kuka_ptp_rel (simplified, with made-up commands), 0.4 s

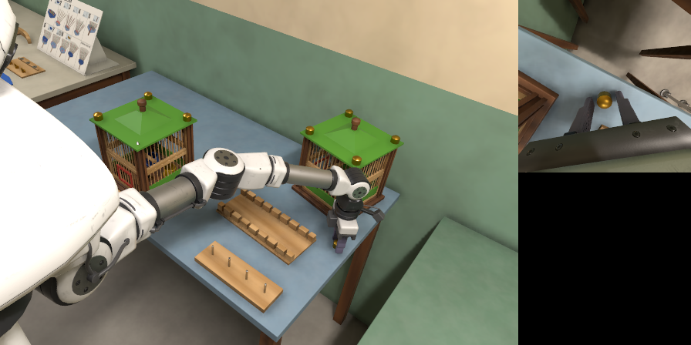R joints -9 82 104 47 86 74 11, 889 -167 16, 0 0 -100, -77 -64 0, 39. Torso joints 676. Base. Camera 100 -441 889, 63 46 -63, 63 -77 7

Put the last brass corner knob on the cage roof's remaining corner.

PTP_REL {A1 -0.02, A2 -0.08, A3 0.03, A4 0.03, A5 0.03, A6 -0.06, A7 0.00}
GRIP(0.5)
